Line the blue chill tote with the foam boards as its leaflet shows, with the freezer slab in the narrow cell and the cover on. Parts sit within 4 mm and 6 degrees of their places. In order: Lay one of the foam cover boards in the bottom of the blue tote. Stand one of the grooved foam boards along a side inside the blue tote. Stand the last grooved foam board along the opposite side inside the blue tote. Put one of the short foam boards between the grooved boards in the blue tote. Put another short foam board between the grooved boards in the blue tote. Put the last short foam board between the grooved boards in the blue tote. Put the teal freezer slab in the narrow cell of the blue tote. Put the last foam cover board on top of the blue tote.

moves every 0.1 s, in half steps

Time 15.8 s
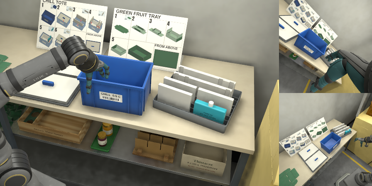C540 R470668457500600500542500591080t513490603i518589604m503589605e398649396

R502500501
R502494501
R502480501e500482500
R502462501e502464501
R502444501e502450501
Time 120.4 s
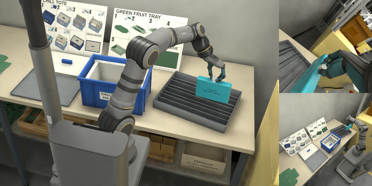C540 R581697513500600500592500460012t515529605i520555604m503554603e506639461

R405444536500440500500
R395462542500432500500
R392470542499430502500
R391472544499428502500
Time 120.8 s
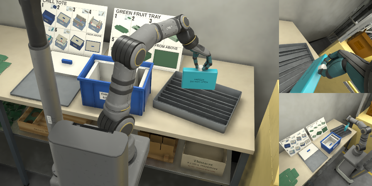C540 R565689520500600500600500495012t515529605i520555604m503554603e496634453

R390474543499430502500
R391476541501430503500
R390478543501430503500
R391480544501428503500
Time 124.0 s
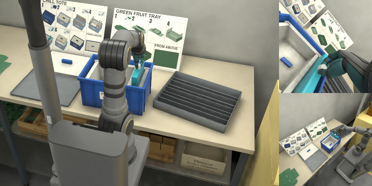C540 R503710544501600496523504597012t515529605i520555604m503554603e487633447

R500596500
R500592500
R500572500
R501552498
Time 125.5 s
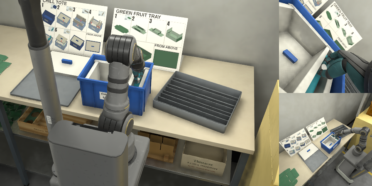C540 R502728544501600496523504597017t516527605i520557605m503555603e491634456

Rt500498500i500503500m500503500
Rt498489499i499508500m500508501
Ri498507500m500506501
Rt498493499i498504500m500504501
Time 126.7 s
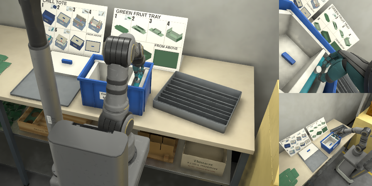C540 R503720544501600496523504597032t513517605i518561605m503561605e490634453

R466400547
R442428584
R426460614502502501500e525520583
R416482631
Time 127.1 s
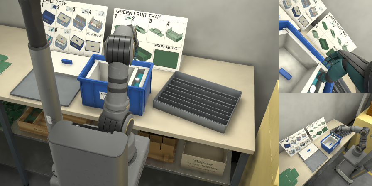C540 R493708557501600496523504597032t513517605i518561605m503561605e490634457

R411494638
R408498640506502501500
R408500640
R415502628
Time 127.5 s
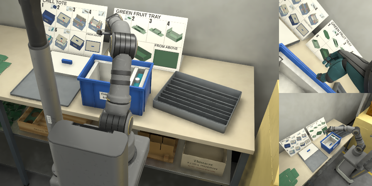C540 R478707580500600497524503597032t513517605i518561605m503561605e491643477

R430502607504500500500
R450502575504500500500
R472502542
hold
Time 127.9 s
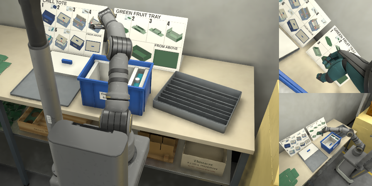C540 R470708592500600498525502597032t513517605i518561605m503561605e486654490

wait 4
R503498499
hold
hold
R503498499 B500503500
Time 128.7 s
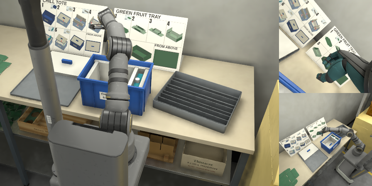C540 R470708592500600499524501597032t513517605i518561605m503561605e486655491

B501511500
B501523500
B502535500
B502546500
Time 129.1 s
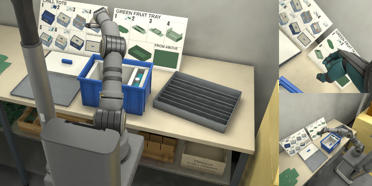C540 R462708594500600499524501597032t513517605i518561605m503561605e478655493

B503555500
B503561500
B504565500
B504567499
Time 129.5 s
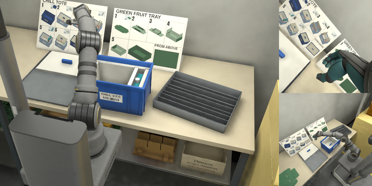C540 R438708602500600499524501597032t513517605i518561605m503561605e454655500

B503566499
B503562500
B503556500
B503548500
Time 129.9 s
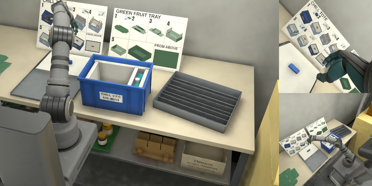C540 R412708610500600499525501597032t513517605i518561605m503561605e429655508

B502538500
B501526500
B500514500
hold
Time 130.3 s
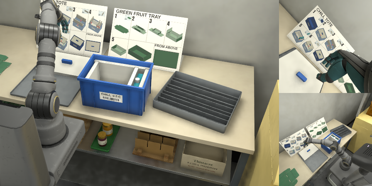C540 R401708613500600499525501597032t513517605i518561605m503561605e417655511

hold
hold
hold
hold
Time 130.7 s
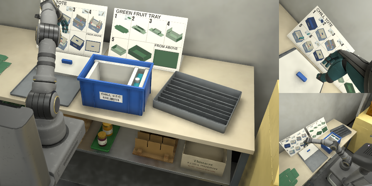C540 R401708613500600499525501597032t513517605i518561605m503561605e417655512

hold
R503502499
R503522499
R502550501
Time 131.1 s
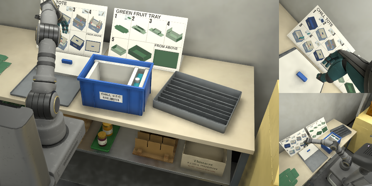C540 R401709613500600499525501597032t513517605i518561605m503561605e417655512

R502590501
R501620503
R502640501
R502642501502500501500
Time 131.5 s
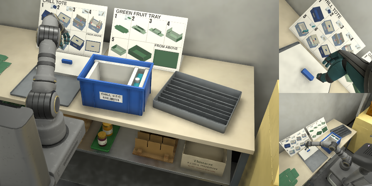C540 R401729614500600499525501597032t513517605i518561605m503561605e416658514

R502624501
R502598501
R502560501
hold
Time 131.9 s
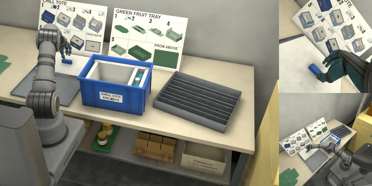C540 R401744614500600500525500597032t513517605i518561605m503561605e414664518

hold
hold
hold
R500514500
R500530500501498498500
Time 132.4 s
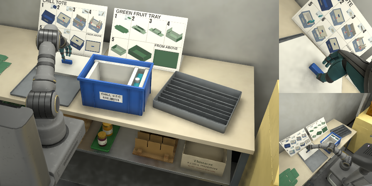C540 R401745614500600500525500597032t513517605i518561605m503561605e414665519

R500542500
R501540498
R501528498
hold
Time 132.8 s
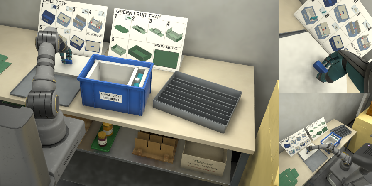C540 R401751614501600500524500597032t513517605i518561605m503561605e413667520

hold
hold
hold
Rt500510500i500495501m500495501
Rt501516498i500490498m500490497
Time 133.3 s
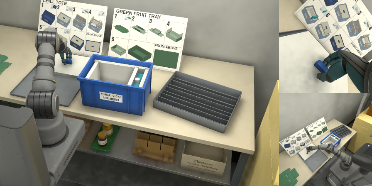C540 R401752614501600500524500597025t513521605i518559606m503559606e412668520

Rt502516497i500490498
Rt503516496i500490497m501490496
Rt503517494i500490496m501491495
Rt502517494m501491495
Rt500518493i500490496m501491495
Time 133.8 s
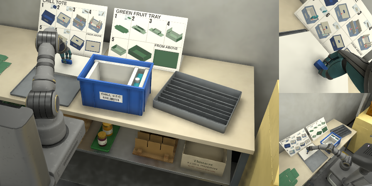C540 R401752614501600500524500597011t515529604i519553603m504552602e412668520

Rm500491495
hold
hold
R503488499
R503474499
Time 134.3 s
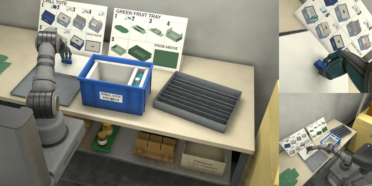C540 R401751614501600500524500597010t514529604i520552603m503552602e413668520

R503454499
R503434499
R500406500
R501382498
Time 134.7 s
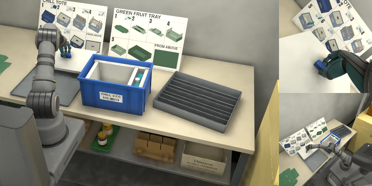C540 R401740614501600500524500597010t514529604i520552603m503551602e414663518

R501366498
R501360498e519462472
R503358499
R504360498
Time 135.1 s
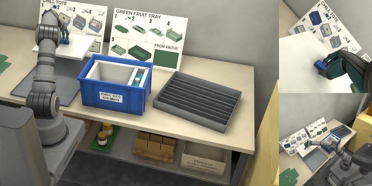C540 R401718614501600500524499597010t514529604i520552603m503551602e417657513

R518366485499500502500
R539380467
R571416440496500502500
R597454418496498502500
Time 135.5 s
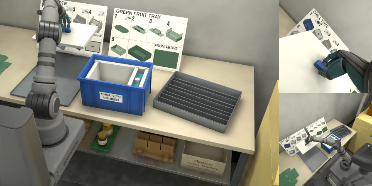C540 R408700608500600500524500597010t514529604i520552603m503551602e420650507

R612484404495498504500
R621496398493498503500
R622500396493500503500
R622502396493500503500
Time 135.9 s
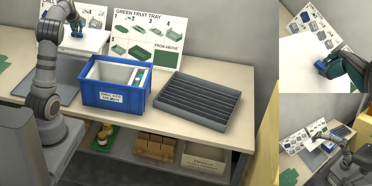C540 R427698592498600497523503597010t514529604i520552603m503551602e426640491

R622502396493500503500
R623502394493498503500
R622502396493498503500
R623502397493498503500
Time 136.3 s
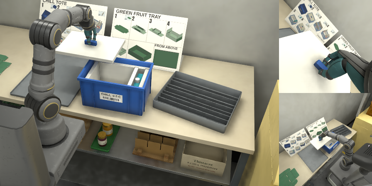C540 R447699575496600494522506597010t514529604i520552603m503551602e427635478

R623502397493498503500
R623502397492498505500
R621502398
R613504403495500504500
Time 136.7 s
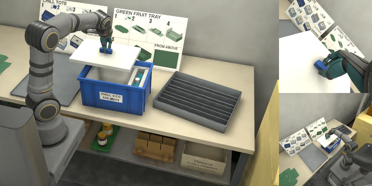C540 R467699558494599491520510597010t514529604i520552603m503551602e426634472

R589514423496500502500
R563522447
R535520472
R517512487
